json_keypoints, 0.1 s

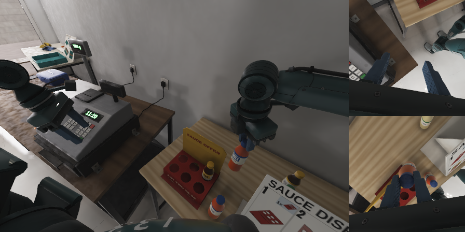R 434 -60 306, 15 -20 -97, -80 -60 -1, 25. L 276 429 306, 20 -28 -94, -84 -54 -2, 61. Base. Camera 108 33 628, 71 30 -64, 39 -92 0
{"right": {"points": [415.3, -37.0, 422.7, 451.5, -47.1, 306.6, 415.9, -73.9, 306.3]}, "left": {"points": [252.2, 462.1, 419.0, 241.8, 406.7, 305.5, 309.9, 450.7, 306.8]}, "base": [0.0, 0.0, 0.000]}

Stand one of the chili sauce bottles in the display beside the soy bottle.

{"right": {"points": [401.1, 21.0, 422.6, 436.7, 19.3, 306.4, 413.8, -12.2, 306.4]}, "left": {"points": [252.3, 462.4, 418.6, 242.0, 406.9, 305.2, 310.0, 450.9, 306.5]}}
